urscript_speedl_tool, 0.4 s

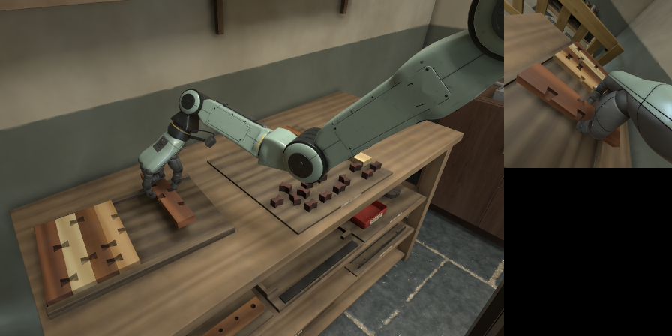R -254 564 728, -8 99 8, -82 -1 -58, 27, tips 20 25 149, 20 87 150, 8 54 76, -13 51 67. Base. Camera 649, 0 56 83, 100 0 0

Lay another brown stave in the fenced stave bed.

speedl(in_tool([0.028, 0.160, 0.030, -0.01, 0.01, 0.04]), a=5)
rq_move(231)
set_thumb([0.000, 0.000, 0.000])
set_index([0.000, 0.000, 0.000])
set_middle([0.000, 0.000, 0.000])
set_ring([0.000, 0.000, 0.000])
set_base([0.000, 0.000, 0.000])
